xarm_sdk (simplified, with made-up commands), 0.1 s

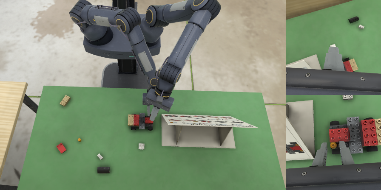R 511 188 76, 53 1 -85, 1 -100 -1, 26. L 623 176 317, 53 -25 -81, -42 -91 0, 0. Base. Camera 949 111 1214, -44 2 -90, -2 100 3
right.set_servo_cartesian([511.0, 188.5, 75.8, -179.5, -32.2, 0.1])
right.set_gripper_position(203)
left.set_servo_cartesian([623.5, 175.7, 316.6, 179.7, -35.9, -24.6])
left.set_gripper_position(0)
base.move(0.0, 0.0, 0.0)

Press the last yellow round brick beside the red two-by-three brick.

right.set_servo_cartesian([515.8, 172.7, 123.9, -180.0, -32.5, 0.3])
right.set_gripper_position(242)
left.set_servo_cartesian([623.8, 175.9, 349.8, 179.8, -35.9, -24.6])
base.move(0.0, 0.1, 0.0)
